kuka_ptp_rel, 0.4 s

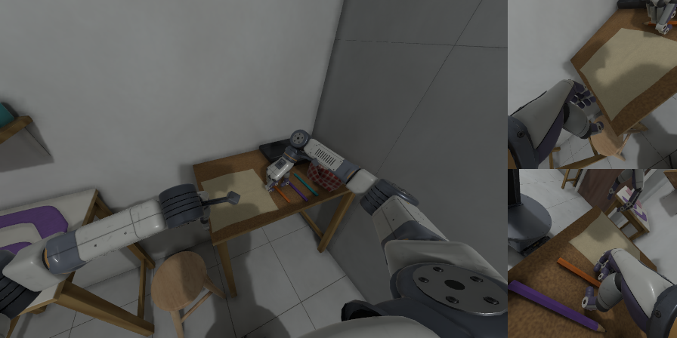R joints 51 50 -43 75 100 -92 -80, 545 -323 5, 0 0 -100, -10 99 0, 20, tips 16 22 107, 17 71 107, 6 43 74, -10 40 66, -21 39 60. L joints 71 20 -79 117 39 -96 78, 478 -24 61, 0 0 -100, -99 17 0, 44, tips 15 -17 124, 21 -77 125, 4 -76 125, -12 -77 122, -28 -79 109. Torso joints 518. Camera 128 -34 520, 71 -31 -63, -40 -92 0

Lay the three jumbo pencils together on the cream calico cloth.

R: PTP_REL {A1 -0.33, A2 -0.16, A3 -0.06, A4 -0.25, A5 -0.18, A6 0.31, A7 -0.35}
R: GRIP(20.4)
L: GRIP(44.3)
